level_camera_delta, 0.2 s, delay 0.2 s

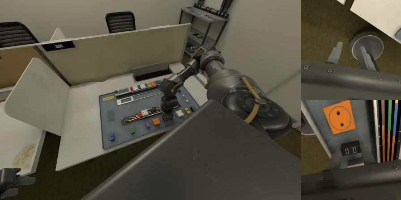R 105 659 333, 0 100 0, -30 0 96, 44. L -465 480 -31, 0 100 0, 81 0 59, 42. Base. Head -36 53. Camera 687, 0 80 60, 100 0 0

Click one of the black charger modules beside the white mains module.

R491462504500500500490 L500500500 B500500500
